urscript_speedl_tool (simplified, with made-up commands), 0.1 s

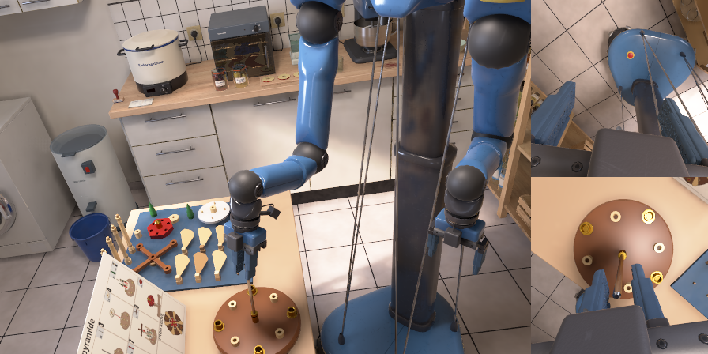R -162 791 749, -17 96 -21, -78 0 63, 28. L 339 818 746, 0 100 0, -76 0 65, 94. Base. Camera 1008, -8 57 82, 99 14 0

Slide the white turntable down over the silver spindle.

right: speedl(in_tool([0.007, -0.002, -0.096, 0.00, 0.00, 0.00]), a=5)
right: rq_move(179)
left: speedl(in_tool([0.000, 0.000, 0.000, 0.00, 0.00, 0.00]), a=5)
left: rq_move(0)
set_base([0.000, 0.000, 0.00])
